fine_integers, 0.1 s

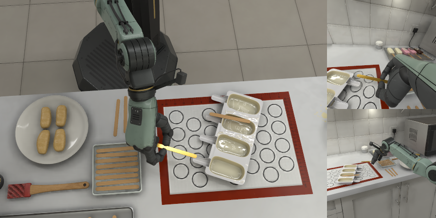R 398 640 47, -12 45 -88, 96 29 1, 0, tips 22 43 128, 25 67 130, 8 55 76, -14 52 67. Camera 568 782 865, -29 -25 -93, -66 75 0
39815,63955,4742,-16221,-21899,-4215,0,2223,4252,12814,2483,6665,13039,800,5453,7572,-1352,5212,6727

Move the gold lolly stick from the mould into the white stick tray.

40290,63583,4722,-16270,-21869,-4227,54,2306,4776,12612,2546,6197,12764,802,5376,7632,-1351,5221,6730
